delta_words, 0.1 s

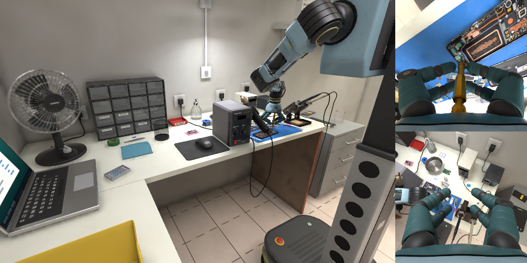R 574 46 1217, -51 77 39, 62 0 79, 35, tips 19 -26 131, 19 26 131, -19 26 131, -19 -26 131. L 425 426 1099, 0 100 0, -100 0 3, 14, tips 19 15 109, 19 -15 109, -19 -12 108, -19 12 108. Base. Camera 1214, -1 39 92, 100 2 0

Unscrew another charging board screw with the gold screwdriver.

R away 1 tipaway 0 close 1t500500500i500500500m500500500r500499500 L right 11 down 3 near 4 cw 38 close 2t500499500i500501500m500498501r500502501 B500500500
